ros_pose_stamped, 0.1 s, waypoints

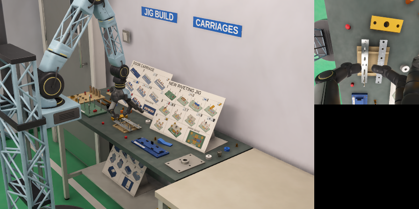R 497 5 70, 0 0 -100, 100 -6 0, 24, tips 0 -25 158, 30 124 157, 0 23 160, -30 124 158. Base. Camera -753 -1840 1011, 59 72 -36, 77 -64 0
pose: {position: {x: 0.4968, y: 0.0051, z: 0.0698}, orientation: {x: 0.727, y: 0.686, z: 0.003, w: 0.001}}
gripper: {position: 0.0243}
thumb: {thumb_x: 0.0000, thumb_y: -0.0248, thumb_z: 0.1580}
index: {index_x: 0.0303, index_y: 0.1242, index_z: 0.1575}
middle: {middle_x: 0.0000, middle_y: 0.0228, middle_z: 0.1599}
ring: {ring_x: -0.0303, ring_y: 0.1242, ring_z: 0.1575}
base: {forward: 0.0000, left: 0.0000, turn_left: 0.000}

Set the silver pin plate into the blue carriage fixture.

pose: {position: {x: 0.4966, y: 0.0052, z: 0.0598}, orientation: {x: 0.727, y: 0.687, z: 0.003, w: 0.001}}
thumb: {thumb_x: 0.0000, thumb_y: -0.0245, thumb_z: 0.1579}
index: {index_x: 0.0303, index_y: 0.1256, index_z: 0.1569}
middle: {middle_x: 0.0000, middle_y: 0.0230, middle_z: 0.1597}
ring: {ring_x: -0.0303, ring_y: 0.1256, ring_z: 0.1569}
base: {forward: 0.0002, left: 0.0000, turn_left: 0.000}
